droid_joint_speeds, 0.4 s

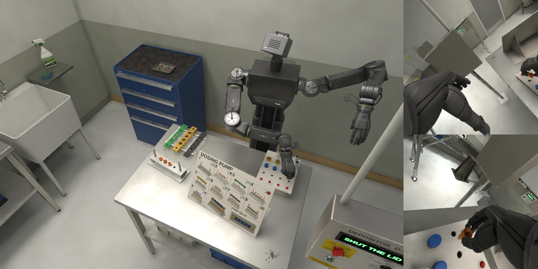R joints 71 -4 -90 83 39 -71 63, 476 193 1008, -1 0 -100, 86 50 -1, 15, tips 13 26 104, 20 55 105, 5 53 105, -8 34 52, -18 33 46. L joints 37 117 -17 118 108 -64 20, 391 414 1302, 0 0 -100, -100 0 0, 81, tips 13 10 103, 18 -89 104, 3 -90 105, -11 -90 102, -24 -88 86. Torso joints 837. Base. Camera 1384 92 2197, -64 -27 -72, -34 94 -5

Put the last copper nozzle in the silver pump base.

[0.23, 0.71, -0.20, 0.81, 0.12, 0.05, 0.22, 0.99, 0.000, 0.000, 0.000, 0.000, 0.000, 0.000, 0.000, 0.000, 0.000, 0.000, 0.000, -0.005, 0.000, 0.001, -0.004, 0.01, 0.00, -0.01, 0.00, 0.00, 0.00, -0.01, 0.00, 0.000, 0.000, 0.000, 0.000, 0.000, 0.000, 0.000, 0.000, 0.000, 0.000, 0.000, 0.000, 0.000, 0.000, 0.000, 0.000, 0.000, 0.000, 0.000]
